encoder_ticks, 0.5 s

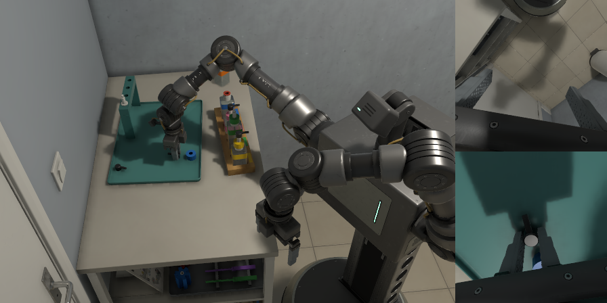R joints -22 117 -5 95 -58 22 -27, 381 -647 21, 0 0 -100, -74 -68 0, 21. L joints 158 -5 -137 94 -27 64 -162, 458 23 291, 0 0 -100, 0 100 0, 110. Torso joints 634. Base. Camera 914 521 1289, -39 -59 -71, -82 58 -4
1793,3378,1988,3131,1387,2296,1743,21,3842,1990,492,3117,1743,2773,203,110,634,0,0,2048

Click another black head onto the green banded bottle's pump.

1928,3388,1953,3177,1301,2315,1891,0,3843,1990,493,3117,1743,2773,204,110,634,0,0,2048
